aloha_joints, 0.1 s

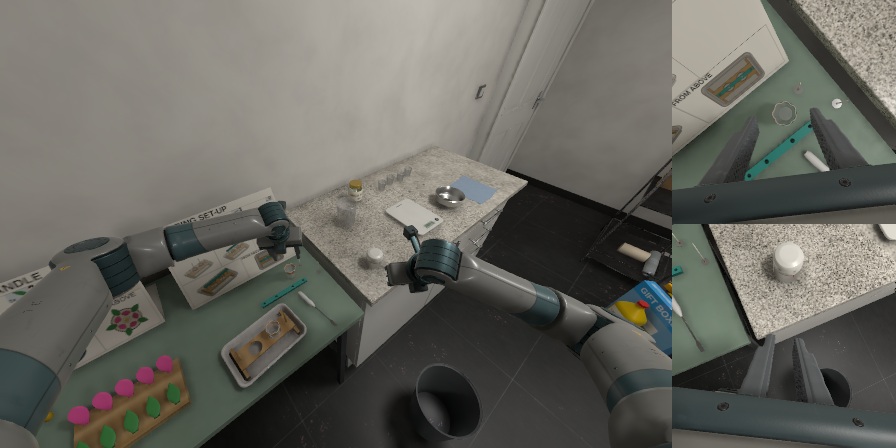R joints 38 45 -51 134 36 -99 63, 537 -228 1049, 46 2 -89, 2 -100 -1, 24. L joints 71 25 -89 87 54 -74 68, 722 106 987, 34 0 -94, 2 -100 0, 68. Torso joints 905. Base. Head -6 41. Camera 141 -10 1637, 75 -7 -66, -10 -100 0
[1.235, 0.431, -1.547, 1.512, 0.950, -1.290, 1.184, 0.53, 0.656, 0.785, -0.892, 2.333, 0.629, -1.728, 1.106, 0.18, 0.905, 0.000, 0.000, 0.000, -0.100, 0.720]

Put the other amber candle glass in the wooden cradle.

[1.206, 0.417, -1.552, 1.476, 0.914, -1.261, 1.197, 0.53, 0.656, 0.786, -0.891, 2.335, 0.630, -1.728, 1.107, 0.18, 0.905, 0.000, 0.000, 0.000, -0.100, 0.720]
